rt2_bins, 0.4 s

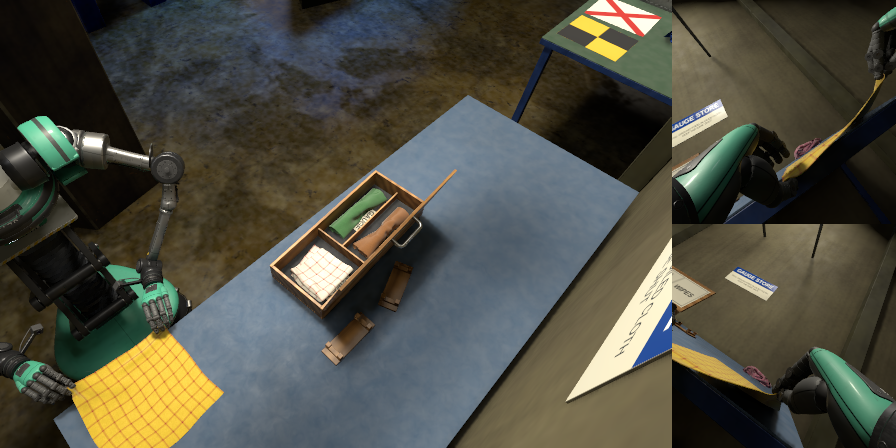R 530 -142 874, 82 30 -49, 46 16 87, 0, tips 13 45 124, 23 47 125, 5 53 127, -12 44 120, -28 49 109. L 534 116 830, 83 -31 -47, -44 17 -88, 31, tips 15 -24 124, 21 -70 125, 4 -69 125, -13 -68 121, -27 -70 109. Base. Camera 1222 122 2069, -38 42 -82, 72 70 2

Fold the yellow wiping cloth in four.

0 128 128 128 128 128 128 255 128 126 129 129 129 129 127 130 129 128 128 128 128 128 128 124 129 127 128 128 128 201 128 124 128 128 132 128 128 132 128 128 133 128 128 134 128 128 128 128
